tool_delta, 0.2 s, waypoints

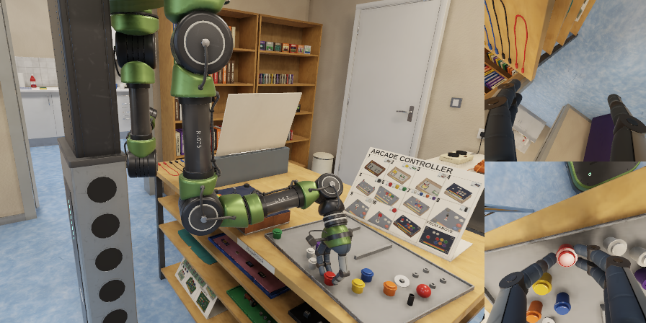R 264 532 714, 0 100 0, -34 0 94, 25, tips 0 -21 145, 12 21 146, -12 21 147. L -484 425 1406, -17 83 53, -50 39 -78, 126, tips 0 75 145, 12 -74 147, -12 -74 147. Base. Camera 1366, 1 29 96, 100 -4 0

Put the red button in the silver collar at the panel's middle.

R501502481500500500486t500509497i500490497m500490497 L499500501 B500500500
